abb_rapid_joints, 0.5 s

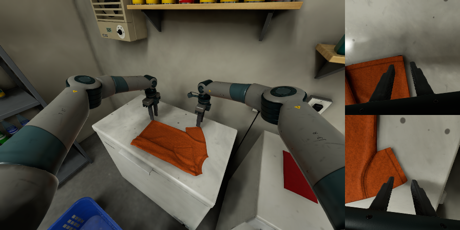R joints 91 9 -111 54 -77 74 -26, 763 -75 55, 0 0 -100, 94 -35 0, 42. L joints 91 23 -112 56 103 -73 -80, 779 242 55, 0 -1 -100, 94 -34 0, 38. Torso joints 747. Base. Head 9 40. Camera 142 14 631, 75 11 -65, 15 -99 0
T_ROB_R: MoveAbsJ [90.7,8.8,-110.9,54.1,-77.2,73.6,-26.0], vmax, fine, tool0;
T_ROB_R: g_MoveTo 42.1;
T_ROB_L: MoveAbsJ [91.1,23.1,-111.6,55.6,103.4,-72.7,-79.7], vmax, fine, tool0;
T_ROB_L: g_MoveTo 37.9;
Set_torso [746.6];
Set_base [0.0,0.0,0.0];
Set_head [8.6,40.1];

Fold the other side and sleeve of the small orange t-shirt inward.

T_ROB_R: MoveAbsJ [88.2,8.3,-111.4,52.7,-78.2,71.7,-26.5], vmax, fine, tool0;
T_ROB_L: MoveAbsJ [89.1,22.5,-113.0,54.4,103.7,-70.2,-80.4], vmax, fine, tool0;
Set_head [8.7,40.0];
